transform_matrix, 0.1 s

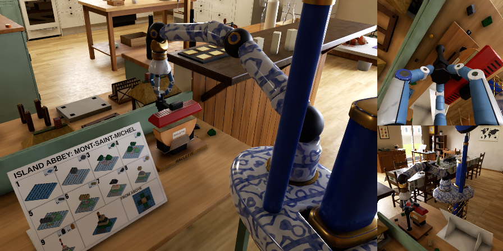R 599 284 1037, 0 0 -100, -86 -51 0, 32, tips 0 -22 146, 21 12 146, -23 13 146. Base. Camera -546 583 1573, 81 -30 -51, -34 -94 2
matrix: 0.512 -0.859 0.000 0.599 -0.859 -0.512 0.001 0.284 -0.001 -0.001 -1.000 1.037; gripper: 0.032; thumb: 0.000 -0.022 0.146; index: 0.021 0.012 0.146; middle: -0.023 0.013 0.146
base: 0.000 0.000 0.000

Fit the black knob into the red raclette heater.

matrix: 0.119 -0.993 0.000 0.599 -0.993 -0.119 0.001 0.283 -0.001 0.000 -1.000 1.034; gripper: 0.017; thumb: 0.000 -0.001 0.136; index: -0.006 -0.002 0.130; middle: 0.005 -0.004 0.129
